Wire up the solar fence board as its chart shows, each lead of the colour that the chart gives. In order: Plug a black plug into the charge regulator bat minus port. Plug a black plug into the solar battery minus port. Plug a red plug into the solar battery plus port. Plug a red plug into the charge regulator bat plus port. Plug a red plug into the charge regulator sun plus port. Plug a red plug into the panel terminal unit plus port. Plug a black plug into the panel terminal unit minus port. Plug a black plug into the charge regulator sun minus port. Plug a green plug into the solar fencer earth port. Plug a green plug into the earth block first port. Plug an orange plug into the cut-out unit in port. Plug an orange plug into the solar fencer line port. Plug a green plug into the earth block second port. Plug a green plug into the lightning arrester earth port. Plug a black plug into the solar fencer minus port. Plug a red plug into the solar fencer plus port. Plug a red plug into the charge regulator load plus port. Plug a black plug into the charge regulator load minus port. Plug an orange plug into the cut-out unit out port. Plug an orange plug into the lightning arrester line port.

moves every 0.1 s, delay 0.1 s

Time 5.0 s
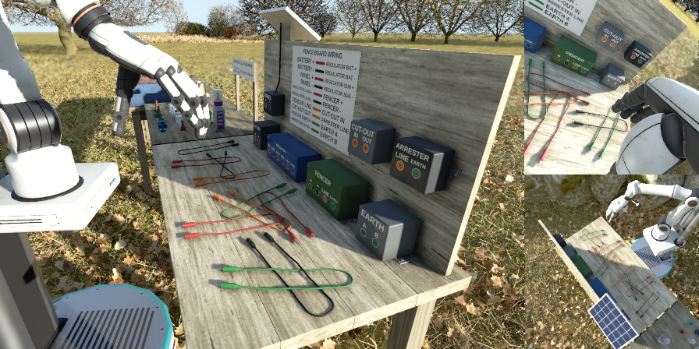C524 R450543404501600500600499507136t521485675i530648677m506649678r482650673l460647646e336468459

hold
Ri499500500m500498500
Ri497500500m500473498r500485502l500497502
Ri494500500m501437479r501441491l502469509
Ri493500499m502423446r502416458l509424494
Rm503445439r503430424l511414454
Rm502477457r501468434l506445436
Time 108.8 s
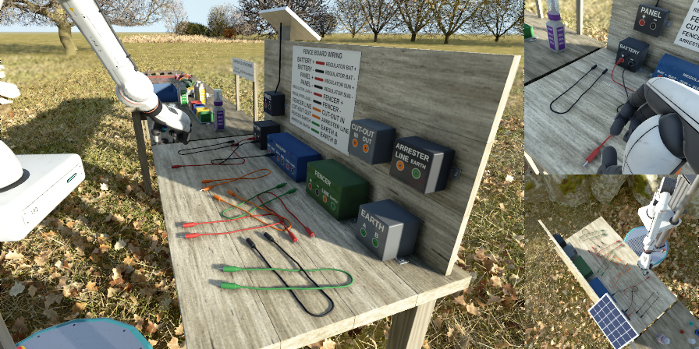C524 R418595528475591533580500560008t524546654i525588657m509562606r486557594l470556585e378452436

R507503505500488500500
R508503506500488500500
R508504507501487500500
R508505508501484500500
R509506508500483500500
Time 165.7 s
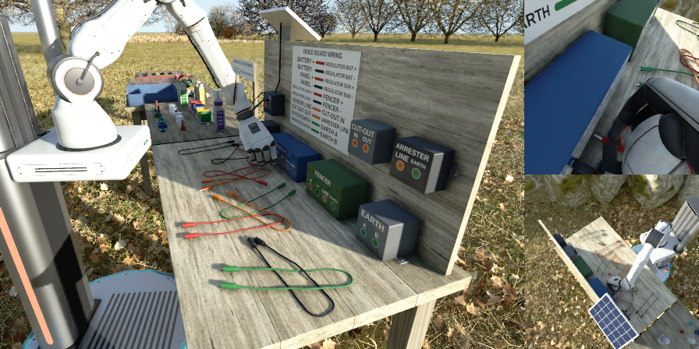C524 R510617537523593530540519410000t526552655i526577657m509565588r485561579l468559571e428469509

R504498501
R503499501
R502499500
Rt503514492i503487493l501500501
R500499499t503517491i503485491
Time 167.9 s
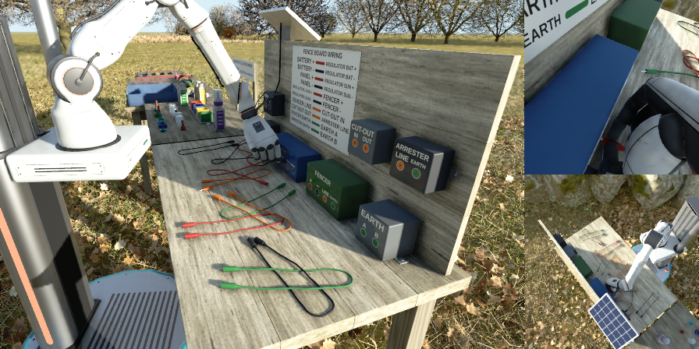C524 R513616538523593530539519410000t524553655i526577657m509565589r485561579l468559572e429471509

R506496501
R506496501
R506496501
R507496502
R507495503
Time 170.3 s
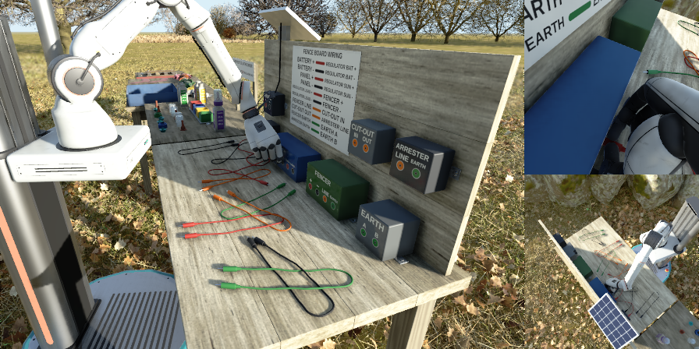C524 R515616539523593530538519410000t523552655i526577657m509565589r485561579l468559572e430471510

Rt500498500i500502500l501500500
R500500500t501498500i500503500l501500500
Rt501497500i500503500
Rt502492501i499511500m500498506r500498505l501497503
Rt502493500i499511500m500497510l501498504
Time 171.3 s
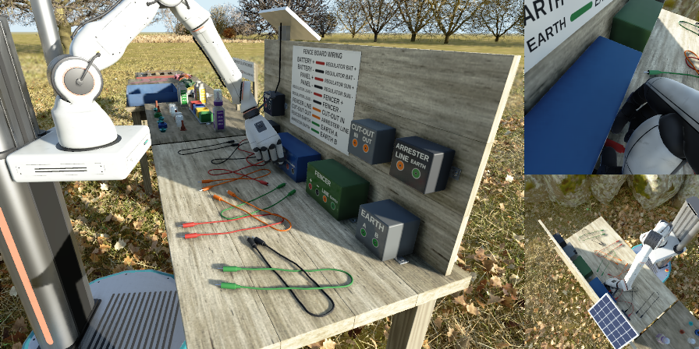C524 R515616539523592530539519410012t524544654i524593656m509562603r486558589l469557580e430472510

R498497499i500496501r500500503l500500502
R495491497r500499502l501500502
R491483495499501499500m500500501r500499502
R485476490498506498500l501499501
R478474485497512498500l500499501
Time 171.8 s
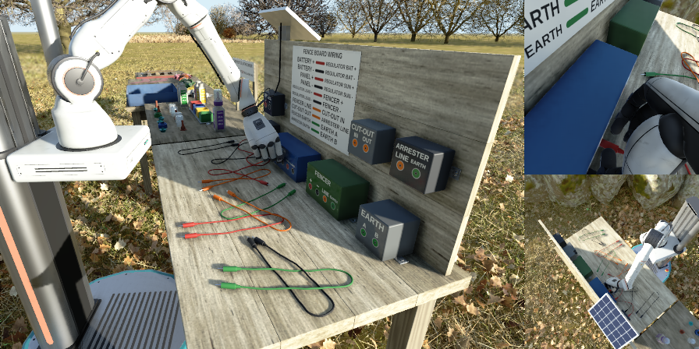C524 R513612538524592529538519409012t524543655i524591657m509561605r486557593l470557583e427469508

R475478479497515497500
R473485474496516497500
R473492470496516497500l501500501
R474497469495516497500
R476503468495516498500
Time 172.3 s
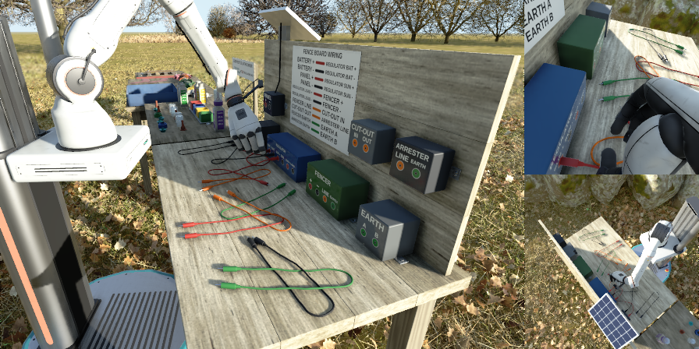C524 R501603526536592516514512402012t524543655i524591657m509561605r486557594l469556584e419461506

R479509467495516499500
R482515466495516499500
R487519468495516498500
R495518476496513499500
R501515484497509500500
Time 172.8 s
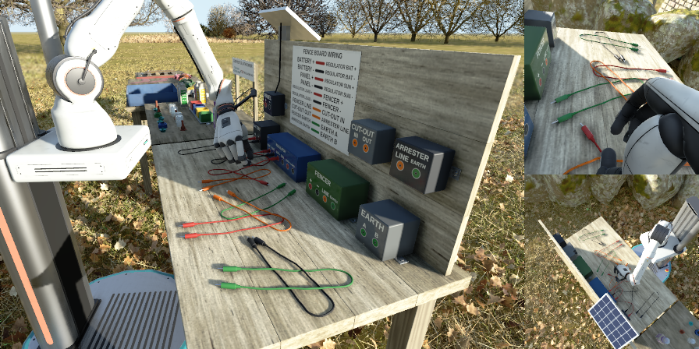C524 R490608508541591496485503401012t524543655i524591657m509561605r486557594l470556585e421464508

R502508492498505500500
R500503497
hold
hold
R508502496500499500500
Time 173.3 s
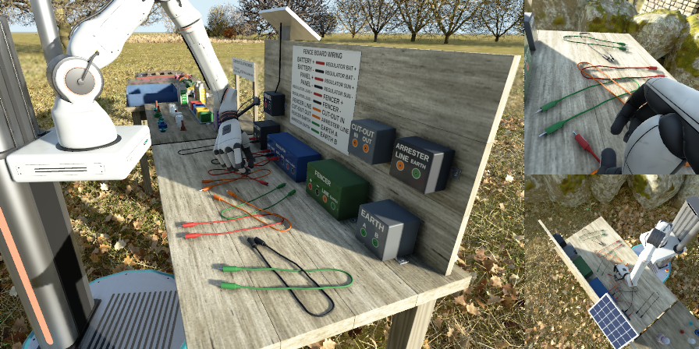C524 R491612504541591490476500403012t524543655i524591657m509561605r486557594l470556585e426468510

R518506493500498500500
R524511491500496500500
R526513492500495500500
R520515493
R512515495501498499500
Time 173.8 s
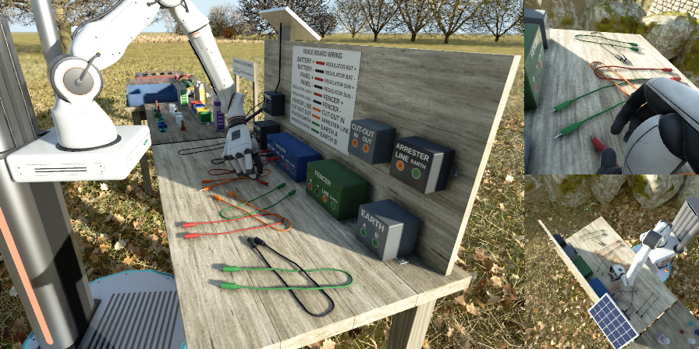C524 R501617500541591492481499402012t524543655i524591657m509561605r486557594l470556585e432473509

R505513497
R500509499
R499506500
R499504499
hold
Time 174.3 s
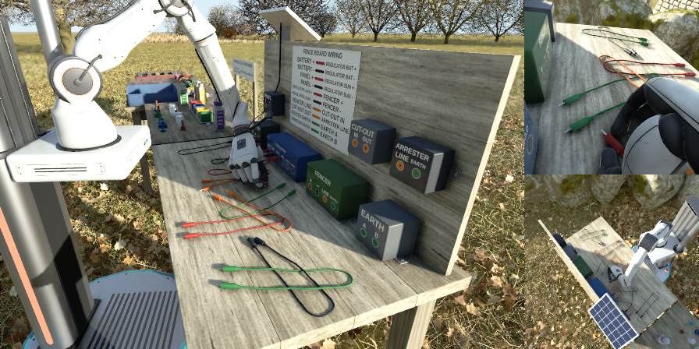C524 R504624499542591493483500402012t524543655i525591657m509561605r486557594l470556585e436478510

R499502499500500500500
hold
hold
Rt500504500i501495500
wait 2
R499501499t499503501i500496501
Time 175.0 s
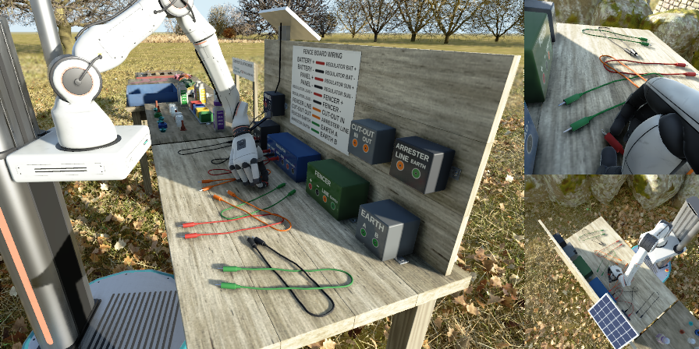C524 R504624499542591493483500401008t525545654i525587656m509561605r486557594l470556585e436478510

Ri500496501
Ri500496500
Rt499503500i500495500
Rt499504500i500495500
Rt499500500i500499500
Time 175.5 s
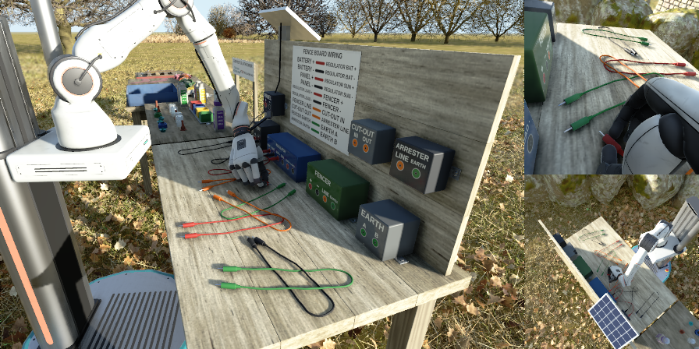C524 R504624500542591493483500401002t525548655i526582657m509561605r486557594l470556585e436478510

Rt500501499i500499499m500501498r500500498l500500498
Rt500503498i501497497m500500495r500500496l501500496
Rt500504498r500500496
Rt500505499i501495498m500500495r500500496l501501496
Rm500500496r500500496l501501496
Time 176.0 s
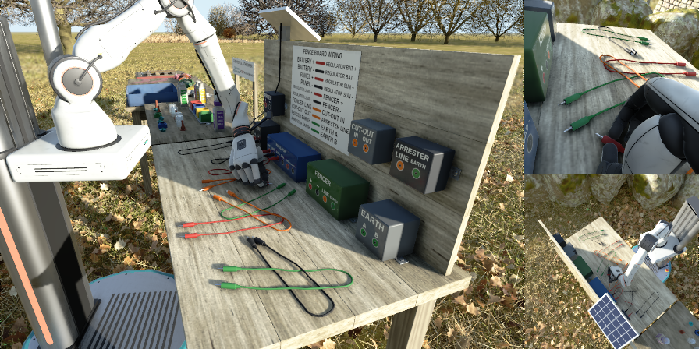C524 R504624500542591493483500402000t525550653i526579655m509562601r486557590l470556581e436478510

Rm500500496r500501496
Rt500505499m500500496r500501496l500501497
Ri500496499m500500496r500501496l500501497
R499499499t501511496i502490495m500501496l500501497
R499497499t502519491i503482490r499502498
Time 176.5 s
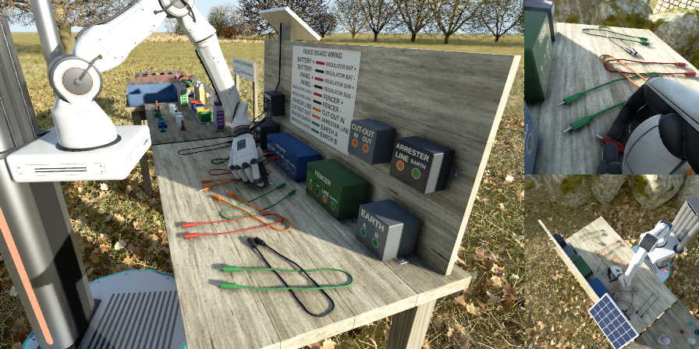C524 R504624500542591493483500402000t525551653i526579656m509562594r486558584l470558576e436478510

R499494499t503523488i505478486m500501498r499502498l500501498
R499490499t503519491i502482489m500501497r500501497l500501498
R499481501500498500500t503516493i500485492m500501496r500501496l500501497
R497470506500495500500t503512495i501489495m500501496
R495460513501493500500m500501498r499502498l500501499
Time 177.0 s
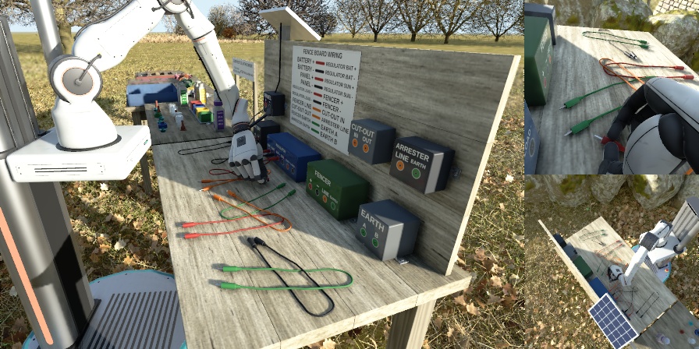C524 R504620500542591493484500401000t524552654i526577656m509564589r486559580l469559572e434475508

R493457521501492500500
R492457526500491501500t503515492i503487492m500500501
R492458531500490501500t503517491i503484490r500501500
R491460534501490501500t504520490i504482489l501499501
R491463535501491501500t504522488i502480487m500500501
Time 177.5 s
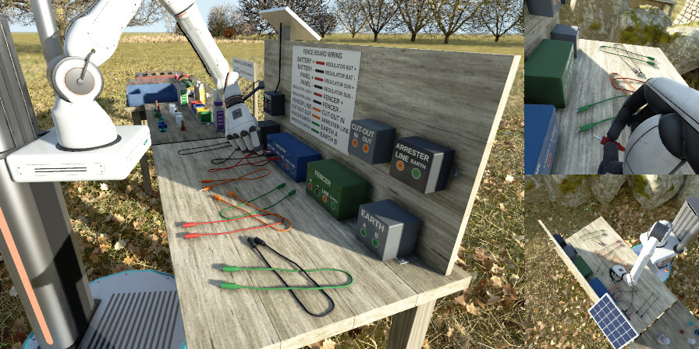C524 R501597513542591501500501400000t524552654i529577656m509564588r485561579l468560571e419460504

R492464537501491500500t504524486i501478485
R493466539501490500500t505524486
R495471542501490501500
R499475545501490501500
R504485539501492501500
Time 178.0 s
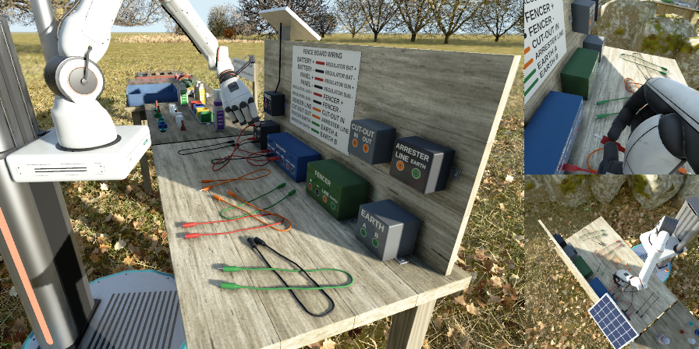C524 R497578535540591510518503402000t525553654i526577656m509564589r486561579l469559572e407453503

R510497528501494500500
R511504514501496500500
hold
R501499499
hold
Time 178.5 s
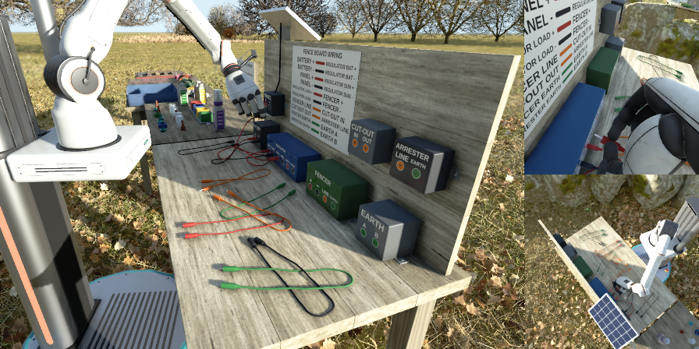C524 R501576548537592514527503404000t525553654i526577656m509564589r486561579l469559572e409456507

hold
B499503500
B496513500
B492528500
B488541500
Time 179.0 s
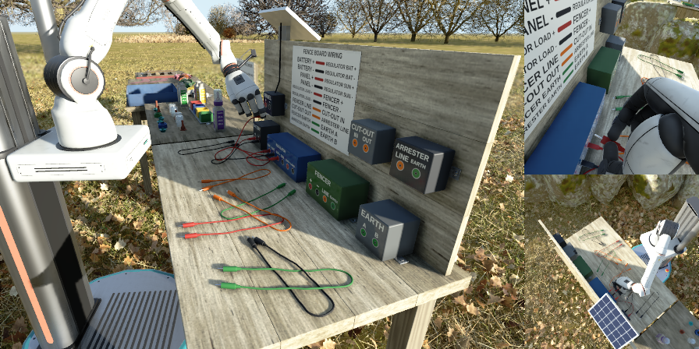C524 R501576550537592514528504404000t525553654i526577656m509564589r486561579l469559572e408456509

B486550500
Rt504520489i504481488m500500499 B484555500
Rt504516491i503485491m500501497r500501498l500501499 B484555500
Rt503512494i502489494l500501498 B485553500
Rt503511495i502490495m500500499l500501499 B487544500
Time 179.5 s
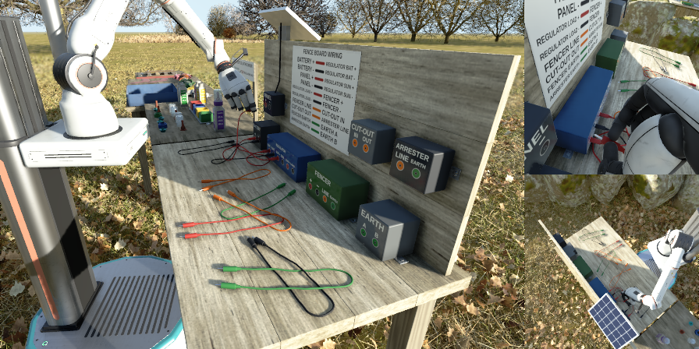C524 R490576577537592514528504404000t525552654i526577656m509565588r486562579l469560572e398456536

Rm500499501r499500500l501500501 B490534500
B494521500
hold
hold
Rm500500501r500500501l501499501
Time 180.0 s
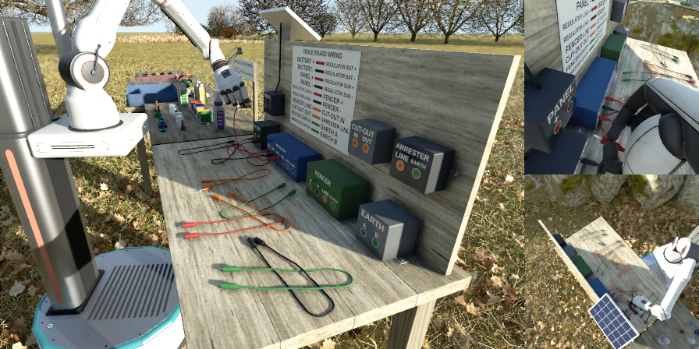C524 R485576592538592514527503404000t525552655i527577657m509564587r485562578l468560571e392456551

hold
hold
hold
hold
hold
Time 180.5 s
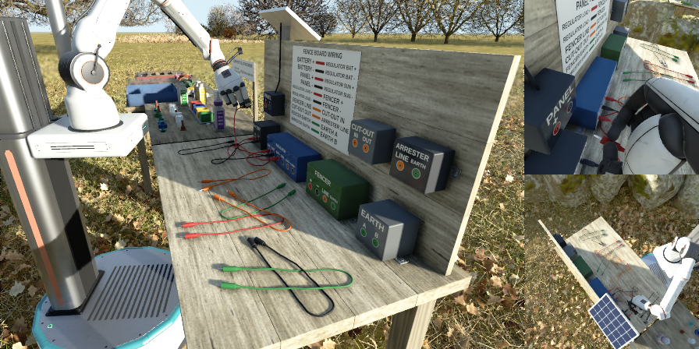C524 R485576592538592514528503404000t525552655i527577657m509564588r485561580l469559572e392456551

R506500501499497502500
R512501503499494504500
R514501504499493504500
R514501504499494504500t504514493i502488493m500500501
R516500505499496502500t504516491i503485491
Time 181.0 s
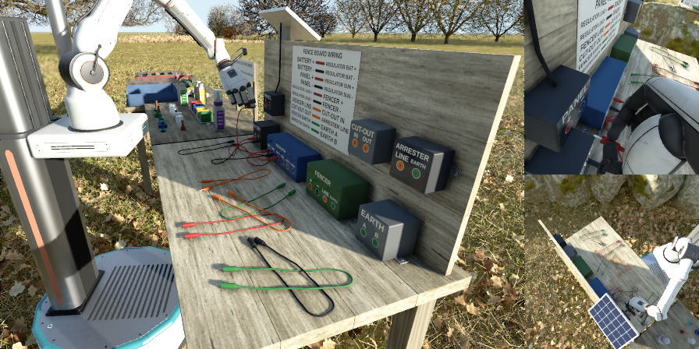C524 R490577594531594515535503407000t525552655i527577657m509564588r485561580l469559572e395457551

R518499507t504516492i502486492r500500499
R514499505t503512494i499488493m500500499l500500499
R510499503t503515492i496486491
R507498502t504518490i502484490
R505498501t503514493i501488493
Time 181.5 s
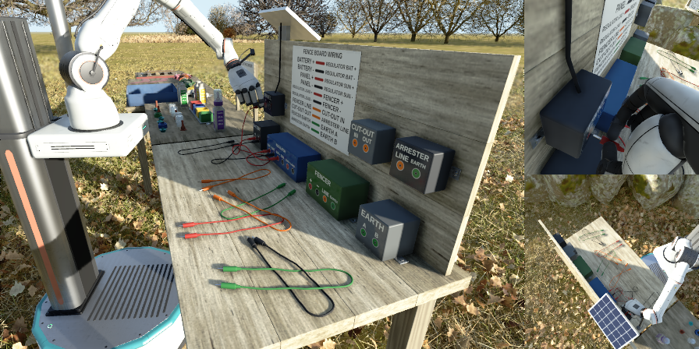C524 R498577597529594515538503407000t526552655i528577657m509564588r486561579l468559571e400461554

R504499501t503511494i501490494
R503499501i502491495
Rt503513493i502490494m500500501l501500501
Rt503515492i502487493
Rt503518490i503485491
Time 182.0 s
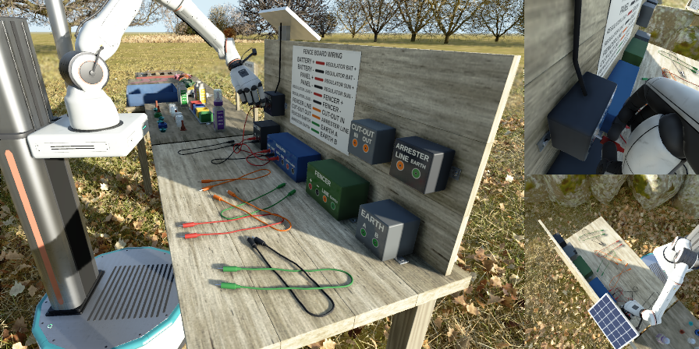C524 R500577597530594515538503407000t526552655i527577656m509564588r486561579l468559572e401462554

R500499499t504520489i504483490
Rt504524486i504479486
R500496500i503477485
R500495498500499500500t504524486i505478486
R501495499
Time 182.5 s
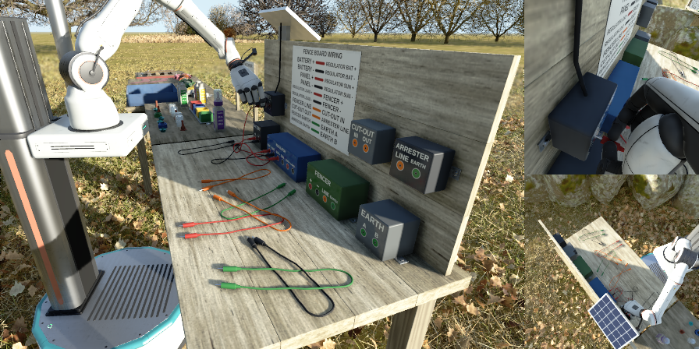C524 R500577597530594515538503407000t526552655i526577657m509564589r485561579l468559572e401462554

R502496500
R503497500
R505498500
R505498501
R506497501
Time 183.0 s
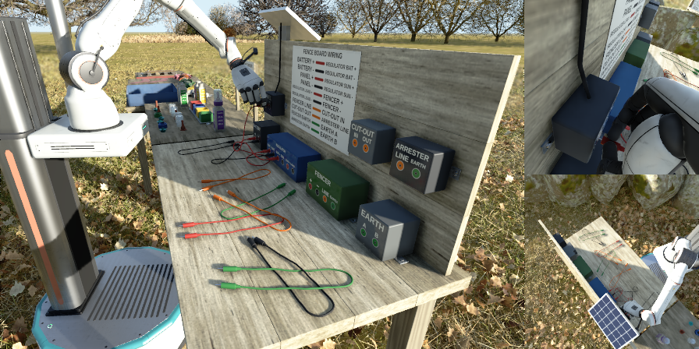C524 R501576598529594515539503408000t526552655i526577657m509564589r485561579l468559572e401463554

R506497501
hold
hold
hold
hold
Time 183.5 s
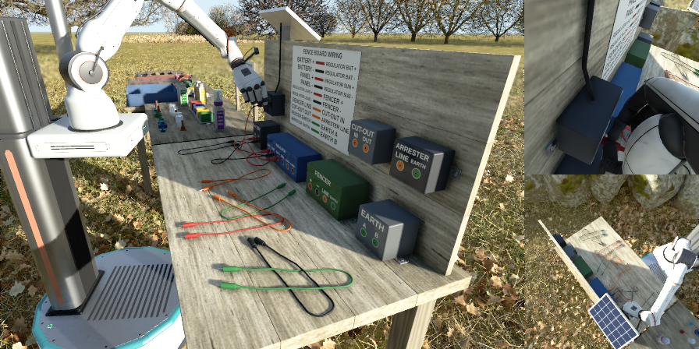C524 R502576598529594516539503408000t525552655i526577657m509564589r485561579l468559572e402463555

R503498500
R504498500
hold
R504498500
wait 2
R503498500
R501499499
R499499499
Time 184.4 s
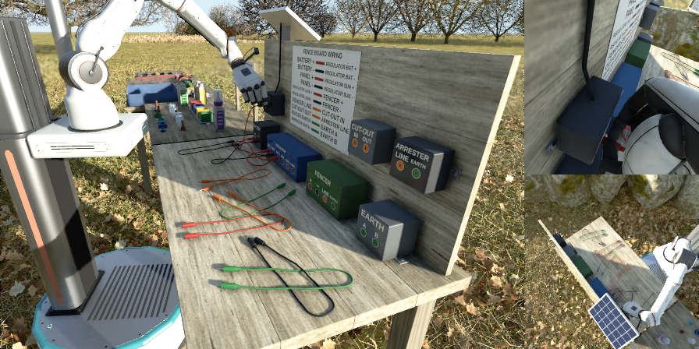C524 R502576598530594516539503408000t525552655i526577657m509564589r485561579l468559572e402464555

R497499498
hold
R497499498t504522487i504481487
Rt504525485i505479485
hold
Rt503519489i503483489
R500499499t501507497i501494497
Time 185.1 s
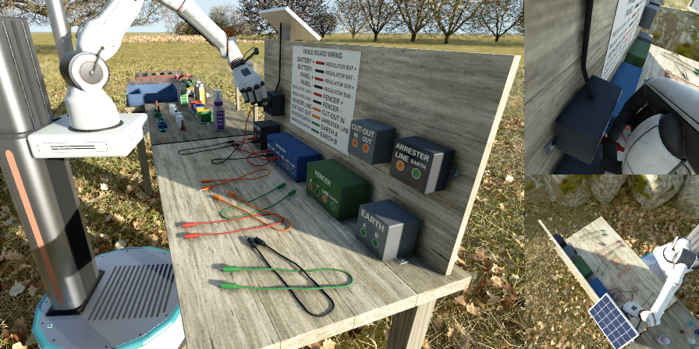C524 R502576598529594516538503408000t526552655i526577657m509564589r485561579l468559572e402463555

R502499500t500499500i500501500
hold
R500499499t501498500i500502500
Rt501497500i500502500
Rt500494500i499507500m500499503r500499502l500499502
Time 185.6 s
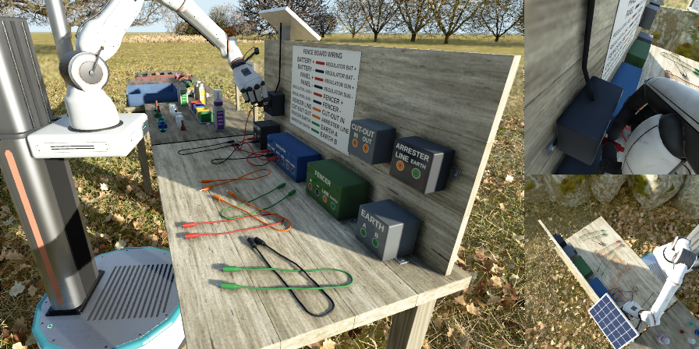C524 R502576598530594516538503408000t526550655i526579657m509564589r485561579l468559572e402463555

Rt499492500i499509500m500499508
R499499499t498496500i499507500m500499508r500497508l501497507
Rt498500500i499503500m500500509r500498505l501499504
Rm500499508r500498509l502498508
Rm500500503r500499507l501499506
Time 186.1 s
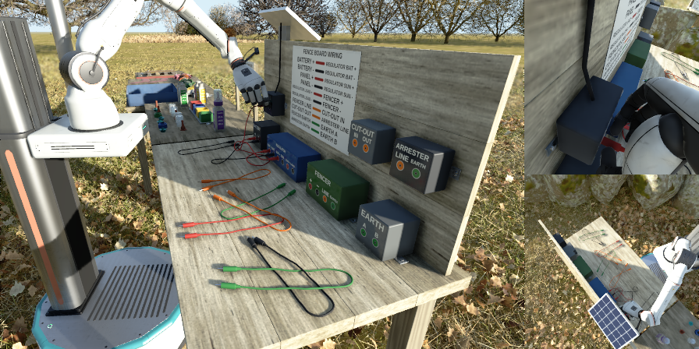C524 R502576598530594516538503408009t525545655i525588657m509563599r486558586l469557578e402463555

R498497499m500500503r500499506
R495490497m500500503r500500503l501500502
R490483495500498500500l501500501
R481479490498493499500r500500501
R473480486497487498500
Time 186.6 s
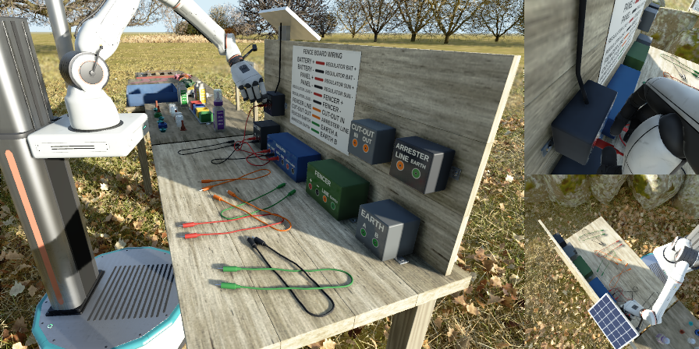C524 R500572597529594516541503409008t524545655i525588657m509562605r486557593l470556584e400461553

R468489483497484497500
R467500480497484497500
R468512480497484497500
R470520482498483497500
R476526486499484498500
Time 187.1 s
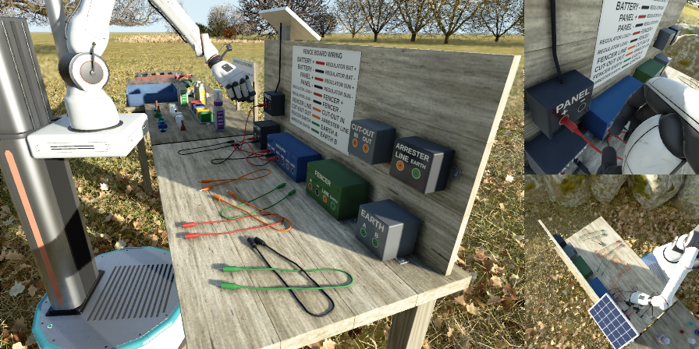C524 R483571588530593520566495425008t524545655i525588657m509562605r486557594l470555584e385448540

R481529489500485498500
R486531491501486499500
R490529494502487500500
R493527496502488500500
R496526497502489500500
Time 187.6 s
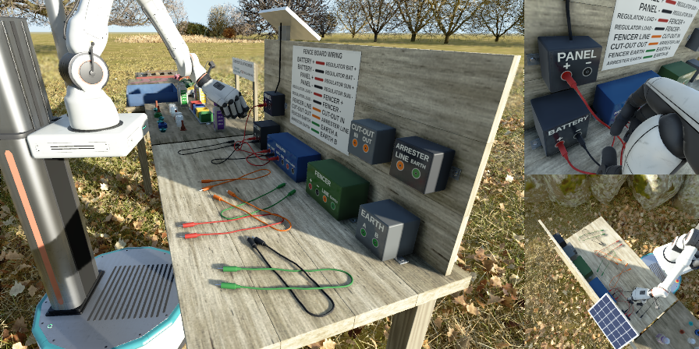C524 R474587585525593528584493447008t524545655i525588657m509562605r486557594l470555584e384447538

R498524498502490500500
R499524499502490501500
R501523501503491501500
R502524502503491501500
R503524504503490501500
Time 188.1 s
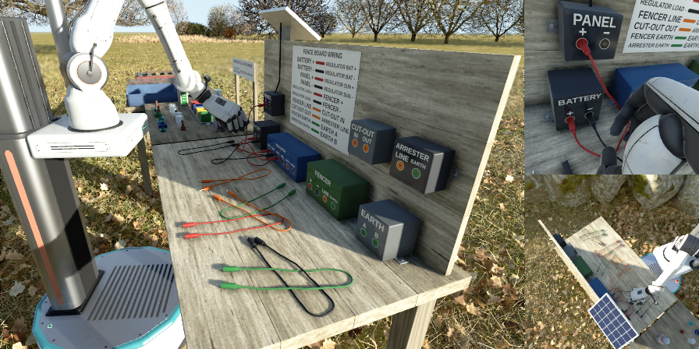C524 R472602585517592535593496464008t524545655i525588657m509562605r486557594l470555584e393452541

R504523505503489501500
R504519506503491501500
R503513506502494501500
R502506503
R501501500501499500500
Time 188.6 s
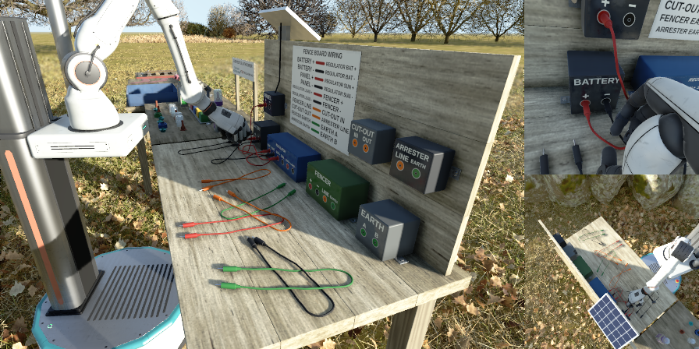C524 R473612589508591541598500480008t524545655i525588657m509562605r486557594l470555584e404459544

hold
hold
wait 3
R501499500
hold
R500499499
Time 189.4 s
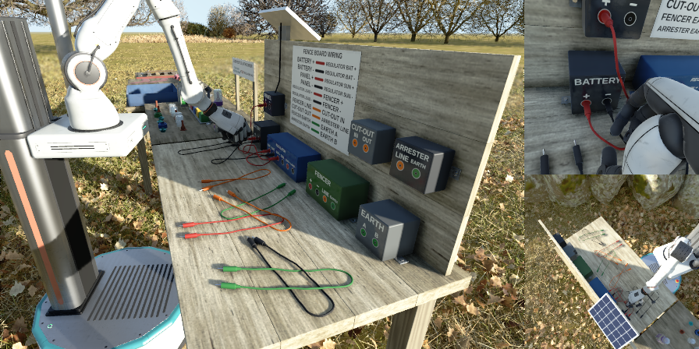C524 R474612589508591541598500480008t524545655i525588657m509562605r486557594l470555584e405459544

hold
hold
R495497499500503499500
R490496499500507499500
R484495499501510498500
R481495500501513498500
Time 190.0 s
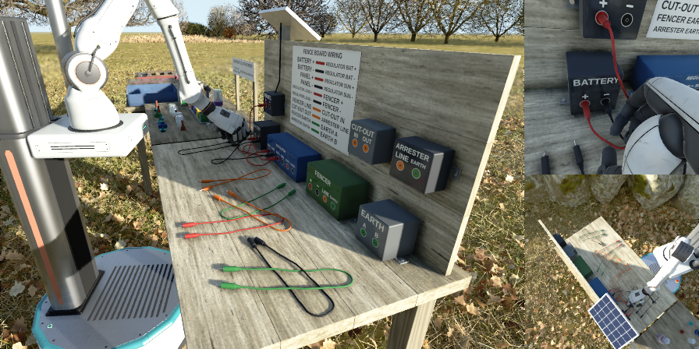C524 R472612589511591541597500475008t524545655i525588657m509562605r486557594l470555584e403459545

R480495502500514498500
R480495505500514498500
R481495507500514498500
R482496508500514499500
R483497511500514499500
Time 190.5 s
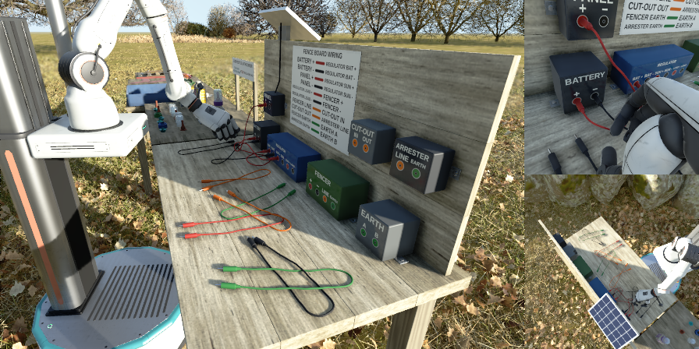C524 R462609591525589537587496451008t524545655i525588657m509562605r486557594l470555584e393457553

R485497513500514500500
R486498515500515501500
R488499516500516501500
R490501519500516501500
R492503521500517502500
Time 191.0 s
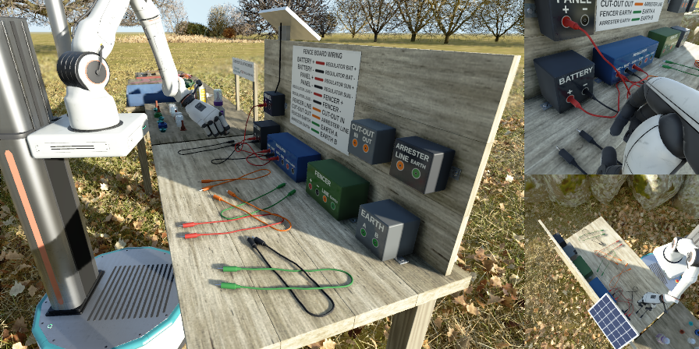C524 R455608598535589529570496428008t524545655i525588657m509562605r486557594l470555584e386460562

R496506520500517503500
R500508518501516503500
R503509514502513503500
R504507508501509502500
R503503502
